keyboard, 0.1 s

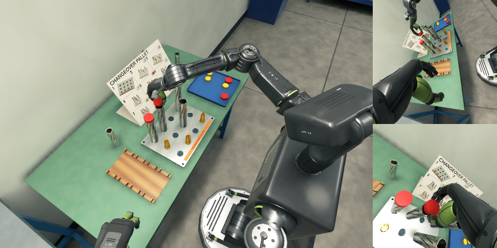R -130 714 607, 1 100 1, -80 0 59, 39, tips 15 21 124, 24 74 125, 6 74 125, -10 43 56, -22 42 50. L -155 641 49, 0 100 1, -10 0 -100, 52, tips 15 -14 124, 24 -80 125, 6 -80 125, -10 -40 66, -22 -39 59. Base. Camera 977, 0 83 56, 100 0 0

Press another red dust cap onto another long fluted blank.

R> d1 f2 x15
